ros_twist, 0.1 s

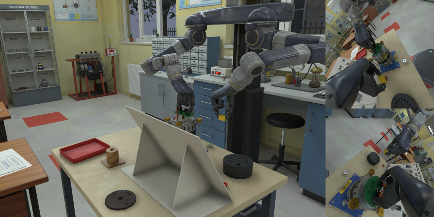R 396 68 1017, 14 1 -99, -2 100 1, 33, tips 15 14 124, 15 78 125, 7 45 63, -10 42 56, -22 42 51. L 363 259 1032, 0 0 -100, -27 96 0, 11, tips 15 -28 124, 15 -63 125, 7 -45 62, -10 -42 56, -22 -42 51. Base. Camera 1138 953 1360, -55 -79 -28, -81 58 -3

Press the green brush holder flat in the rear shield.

right_twist: {linear: {x: -0.004, y: -0.001, z: -0.019}, angular: {x: -0.04, y: 0.03, z: 0.04}}
right_gripper: {position: 0.017}
right_thumb: {thumb_x: 0.000, thumb_y: 0.000, thumb_z: 0.000}
right_index: {index_x: 0.000, index_y: 0.000, index_z: 0.000}
right_middle: {middle_x: 0.000, middle_y: 0.000, middle_z: 0.000}
right_ring: {ring_x: 0.000, ring_y: 0.000, ring_z: 0.000}
right_little: {little_x: 0.000, little_y: 0.000, little_z: 0.000}
left_twist: {linear: {x: 0.000, y: 0.000, z: 0.000}, angular: {x: 0.00, y: 0.00, z: 0.00}}
left_gripper: {position: 0.000}
left_thumb: {thumb_x: 0.000, thumb_y: 0.000, thumb_z: 0.000}
left_index: {index_x: 0.000, index_y: 0.000, index_z: 0.000}
left_middle: {middle_x: 0.000, middle_y: 0.000, middle_z: 0.000}
left_ring: {ring_x: 0.000, ring_y: 0.000, ring_z: 0.000}
left_little: {little_x: 0.000, little_y: 0.000, little_z: 0.000}
cmd_vel: {linear: {x: 0.000, y: 0.000}, angular: {z: 0.00}}
